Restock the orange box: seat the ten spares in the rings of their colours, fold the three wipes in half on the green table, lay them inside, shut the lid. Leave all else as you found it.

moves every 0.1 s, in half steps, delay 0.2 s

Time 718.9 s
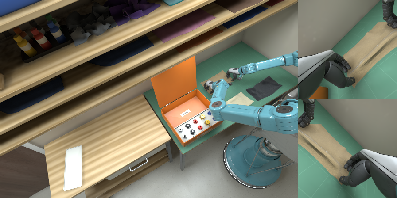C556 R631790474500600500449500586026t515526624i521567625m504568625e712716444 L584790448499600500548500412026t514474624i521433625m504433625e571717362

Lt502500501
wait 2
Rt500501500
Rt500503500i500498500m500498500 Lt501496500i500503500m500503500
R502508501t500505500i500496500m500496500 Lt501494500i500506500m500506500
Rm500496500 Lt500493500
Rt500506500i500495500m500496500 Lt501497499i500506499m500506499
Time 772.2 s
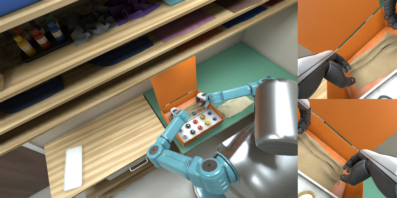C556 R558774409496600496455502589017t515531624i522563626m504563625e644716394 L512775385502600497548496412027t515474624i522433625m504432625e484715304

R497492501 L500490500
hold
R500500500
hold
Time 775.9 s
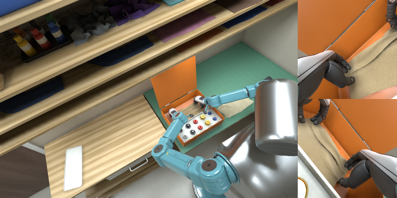C556 R558789414503600507439496579038t515520624i521573626m504573625e641718392 L509789392498600504548504412023t515472624i521433625m504434625e489720306

hold
Lt501501501
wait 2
L498508499498498499500
R501506503499500497500
L498508499498500499500
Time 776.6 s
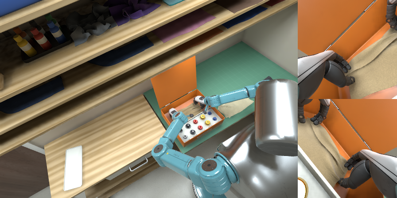C556 R558789414503600507439497579038t515520624i521573626m504573625e641719392 L509789392498600504548504412023t515472624i521433625m504434625e489720306

Rt501501501
L498506499
Lt502502500
hold
hold
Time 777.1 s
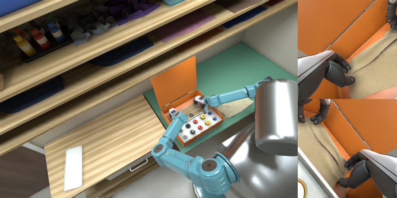C556 R558789414504600506439498579038t515520625i521573625m504573625e641718392 L509789392499600503548503412024t515473624i521433625m504434625e489719306

R502508501498500499500 L500508500498500499500
R502508501496500498500 L500508500496500498500
R502506501t502501499 Lm500499500
hold
R502506501499500497500t501500499
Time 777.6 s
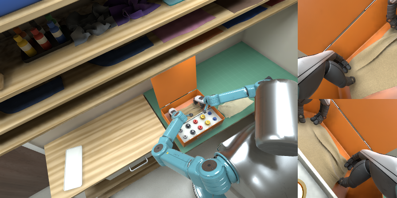C556 R558789415505600504439499579038t515521625i521573625m504573625e640718392 L508789392500600501548501412024t515473624i521433625m504435625e490719307

R502508501t499499500 L501508498t501501501
Ri500501500
Lt500498500m500501500
Lt500493498i500503499m500502499
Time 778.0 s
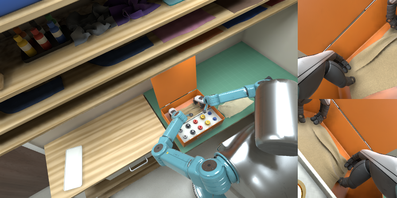C556 R558789415505600505439500579038t516520624i521573625m504573625e640718392 L509789392500600501548501412024t515473625i521433625m504434625e490719307

Lt500495499i500503500m500502500
Lt500497499i500501500
hold
Rt500495500i499507500m500505500 Lt500501500m500499500
R503506499500502500500t500490500i499515500m500511500 Lt500506501i500495501m500494501
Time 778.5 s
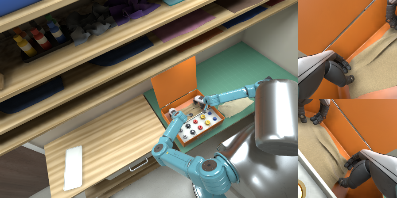C556 R558789415505600505439500579038t516520624i521573625m504573625e640718392 L509789392500600501548501412017t515468623i521436625m504436625e490719307

Rt500488500i499519500m500512500 Lt500514501i500488501m500488501
Rt500491500i500517500 Lt500517501i500486501m500486501
R502506501498502499500t500493500 L499508497t500515501i500488500m500487501
R503506499500504500500 L500508496t500513500i500492499m500490500
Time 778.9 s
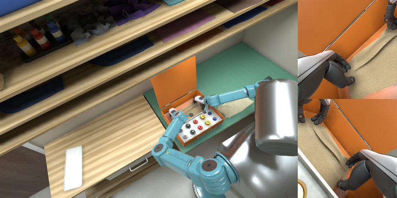C556 R558789414505600505439499579061t515511624i520589625m504584625e641718392 L509789392500600502548502412031t515474624i521428626m504429625e490719307

R504506497500504500500t500496500i501500500 Lt500512500m500492500
Rt500496500i501498500 Lt500510500i500497500
R502506496501502498500t500499500i501500500 L502508496i500501500
Rt501505500i500497501m500499500 Lt500503500i500500501m500497500
